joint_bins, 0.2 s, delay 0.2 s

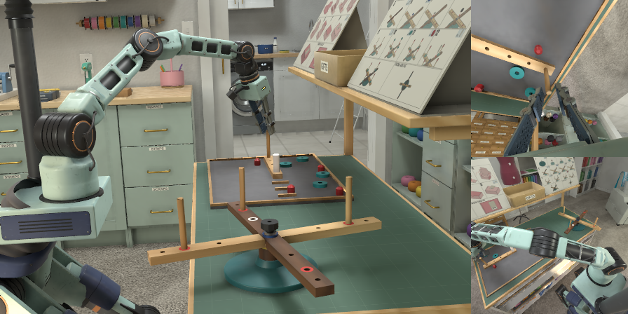R joints -61 56 -38 51 35 59 -8, 575 527 873, 30 24 -92, -62 78 0, 28. Torso joints 199. Base. Camera 336 -1324 1204, 7 97 -22, 100 -8 -4

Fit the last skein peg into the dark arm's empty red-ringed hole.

128 128 128 129 128 127 128 51 128 128 128 128
